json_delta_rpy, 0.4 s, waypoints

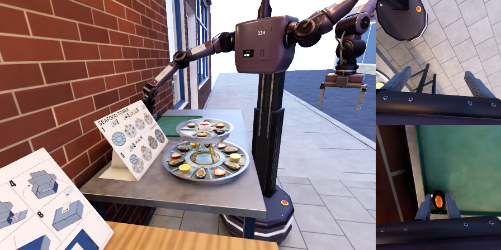R 506 -559 26, 9 -11 -99, -60 79 -14, 27. L 213 412 278, 0 0 -100, 0 100 0, 110. Base. Camera 1156 541 482, -65 -69 -33, -72 69 -5

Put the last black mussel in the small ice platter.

{"right": {"position": {"x": -6.6, "y": 10.7, "z": 56.6}, "rotation": {"roll": -0.5, "pitch": 0.2, "yaw": 1.0}, "grip": 0.20}, "left": {"position": {"x": -0.1, "y": -0.1, "z": 0.1}}}
